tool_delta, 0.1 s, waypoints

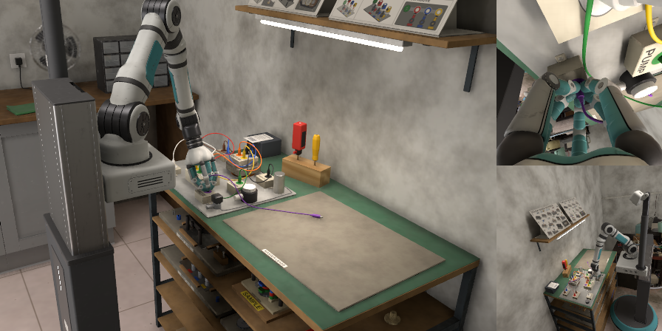R -128 760 1627, 30 91 -29, 71 -41 -57, 5, tips 0 -11 141, 11 -1 145, 5 9 145, -6 8 144, -10 -3 145. Base. Camera 817, 1 38 92, 100 -2 0

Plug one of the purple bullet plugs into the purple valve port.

R500500499500500499503t500492504i505495500m505505500r496505500l494497499 B500500500
